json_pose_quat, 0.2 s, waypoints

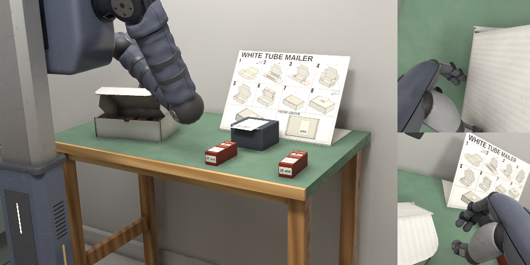R 438 -72 981, 31 2 -95, 79 -57 24, 20, tips 15 29 124, 24 64 126, 6 65 126, -10 40 66, -21 39 59. L 579 92 895, -44 35 -83, -64 52 56, 80, tips 15 1 125, 24 -94 125, 7 -95 125, -10 -40 66, -21 -39 59. Base. Camera -1080 -984 1355, 85 44 -28, 45 -89 -4
{"right": {"position": [0.438, -0.072, 0.981], "rotation": [0.063, 0.873, 0.461, 0.145], "gripper": 0.020, "thumb": [0.015, 0.029, 0.124], "index": [0.024, 0.064, 0.126], "middle": [0.006, 0.065, 0.126], "ring": [-0.010, 0.040, 0.066], "little": [-0.021, 0.039, 0.059]}, "left": {"position": [0.579, 0.092, 0.895], "rotation": [0.130, 0.415, -0.861, -0.265], "gripper": 0.080, "thumb": [0.015, 0.001, 0.125], "index": [0.024, -0.094, 0.125], "middle": [0.007, -0.095, 0.125], "ring": [-0.010, -0.040, 0.066], "little": [-0.021, -0.039, 0.059]}, "base": [0.000, 0.000, 0.000]}

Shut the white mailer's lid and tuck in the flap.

{"right": {"position": [0.430, -0.056, 0.998], "rotation": [0.119, 0.843, 0.518, 0.084], "thumb": [0.015, 0.030, 0.124]}, "left": {"position": [0.578, 0.093, 0.894], "rotation": [0.129, 0.416, -0.861, -0.263], "thumb": [0.018, 0.001, 0.125]}}
